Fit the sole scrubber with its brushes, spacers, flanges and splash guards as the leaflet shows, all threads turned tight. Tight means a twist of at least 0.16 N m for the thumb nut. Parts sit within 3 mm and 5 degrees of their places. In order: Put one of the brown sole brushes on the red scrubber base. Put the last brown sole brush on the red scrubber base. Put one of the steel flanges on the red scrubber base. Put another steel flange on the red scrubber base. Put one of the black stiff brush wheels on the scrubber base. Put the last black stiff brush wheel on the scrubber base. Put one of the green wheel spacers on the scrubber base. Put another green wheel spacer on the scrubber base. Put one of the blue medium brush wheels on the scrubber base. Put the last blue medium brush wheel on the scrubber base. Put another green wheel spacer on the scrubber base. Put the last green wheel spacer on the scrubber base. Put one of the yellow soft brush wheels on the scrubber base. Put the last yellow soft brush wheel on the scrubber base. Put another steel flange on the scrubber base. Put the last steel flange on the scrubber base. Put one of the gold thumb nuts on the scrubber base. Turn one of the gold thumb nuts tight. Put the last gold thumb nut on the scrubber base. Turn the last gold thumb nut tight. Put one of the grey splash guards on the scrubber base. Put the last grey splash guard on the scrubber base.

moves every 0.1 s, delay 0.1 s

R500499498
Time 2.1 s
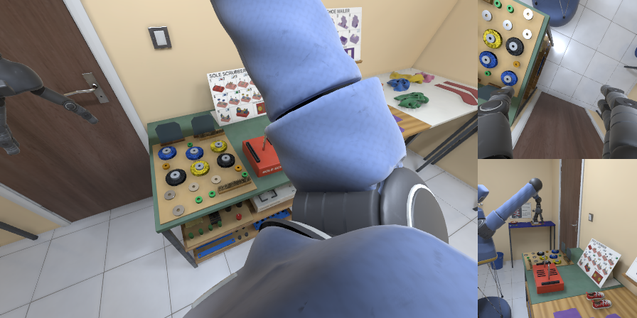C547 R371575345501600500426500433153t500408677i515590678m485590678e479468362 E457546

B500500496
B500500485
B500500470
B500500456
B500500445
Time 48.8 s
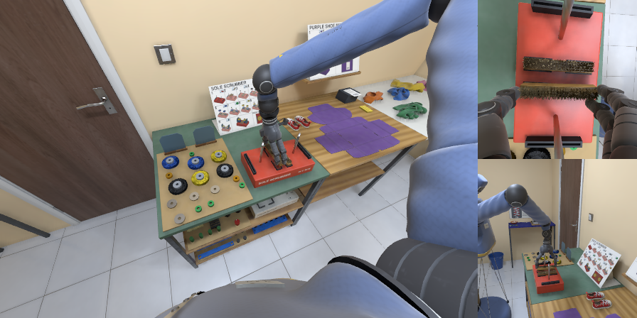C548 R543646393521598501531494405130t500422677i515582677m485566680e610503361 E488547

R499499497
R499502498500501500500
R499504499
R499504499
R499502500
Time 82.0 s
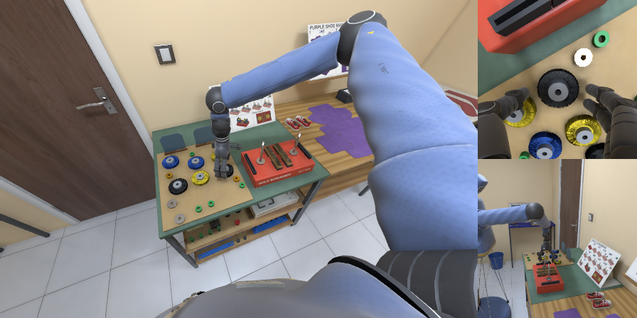C548 R483664385500600500480500402101t500437676i515561678m485561678e580530379 E488547

R500503499
R499504499
R499504499
R499504499
R499503499
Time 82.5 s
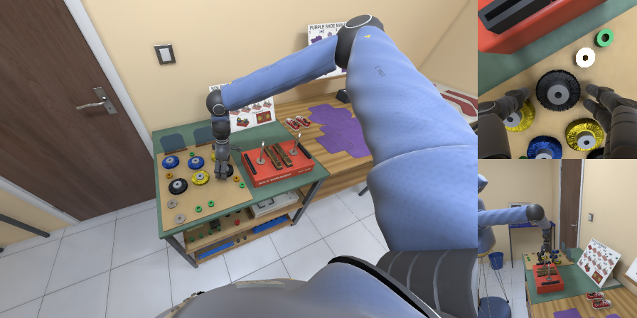C548 R483667384500600500480500402101t500437676i515561678m485561678e580532379 E488547

R499503499
R499502499
hold
hold
R500499499
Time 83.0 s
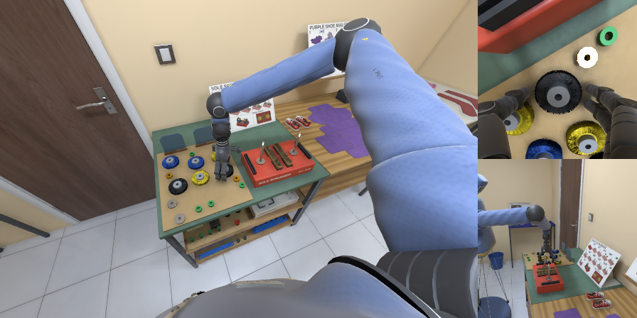C548 R483669384500600500480500402101t500437676i515561678m485561678e580533380 E488547

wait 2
Rt500505500i500495500m500495500
Rt500506500i500494500m500494500
hold
Ri500494500m500494500
Ri500495500m500494500
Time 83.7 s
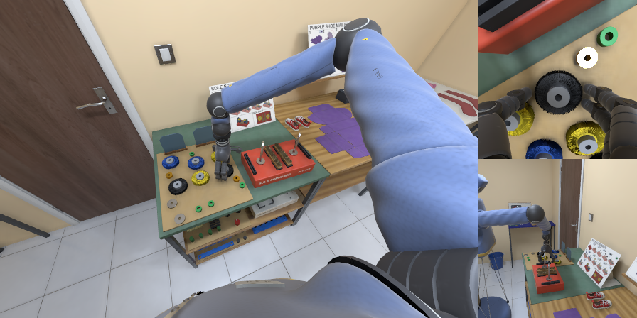C548 R483669384500600500480500402092t500442676i515556678m485556678e580533380 E488547

Rt500501500i500495500m500494500
Rt500503500i500495500m500495500
Rt500505500i500495500m500495500
Rt500501500i500495499m500499500
Rt500505500i500496500m500496500
Rt500511500i500492500m500492500
Rt500517499i500489500m500488499
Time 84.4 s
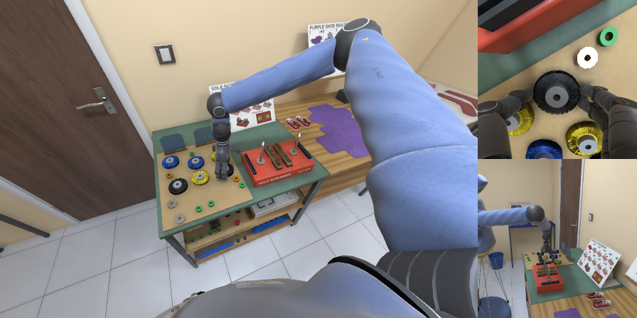C548 R483669384500600500480500402083t500444676i515549678m485549678e580533380 E488547

R499498499i500489499
R499494499t500517499i500487499m500487499
R499489499
R500479499
R501469499e506481495
R503457499500499500500e509472492
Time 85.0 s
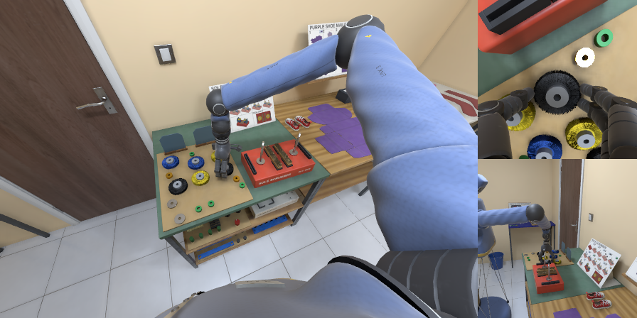C548 R483665384500600500480500402081t500446677i515549678m485549678e581531379 E488547

R506449500500498499500
R511445501500496499500
R517446503500494500500
R524450504499492500500e530471483
R530453506499492499500e533471481
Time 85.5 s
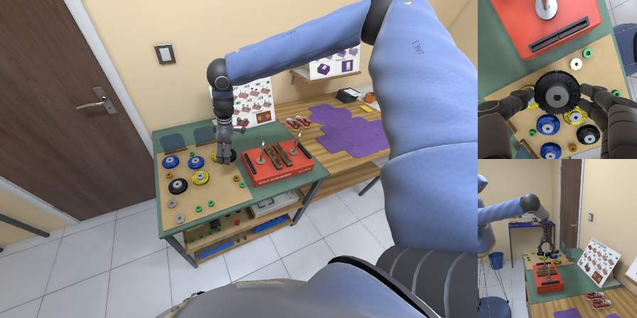C548 R488639385499600500486500401081t500446677i515549678m485549678e590514373 E488547

R536459506500491499500e536477480
R541465507500490499500e540484479
R547473509500491499500e543490478
R549478510500491499500e543491477
R551485510500491499500e538483473
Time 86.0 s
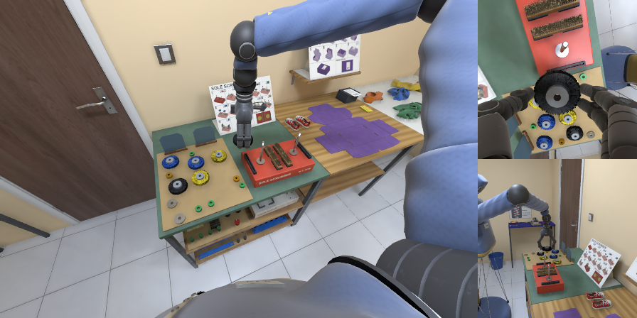C548 R508619390499600500502500400081t500446677i515549678m485549678e610502361 E488547

R552489510500490499500e537484472
R553492510500490499500e539495474
R554494510500491499500e540505477
R554496510500491499500e538508477
R554496511500492499500e536509477
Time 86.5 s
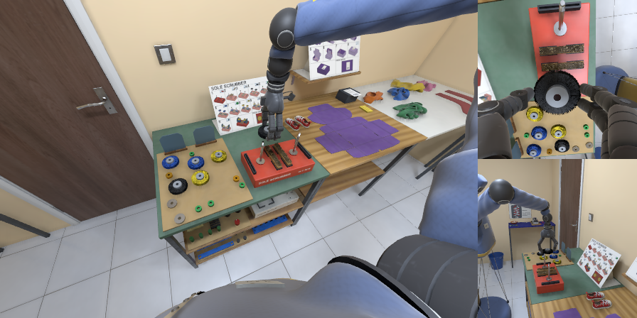C548 R536614395499600500520500402081t500446677i515549678m485549678e630498347 E488547

R554496511500493499500e534510477
R552497510500495499500e532510478
R548501509501497499500e528512481
R542505508501498499500e523512484
R528509505
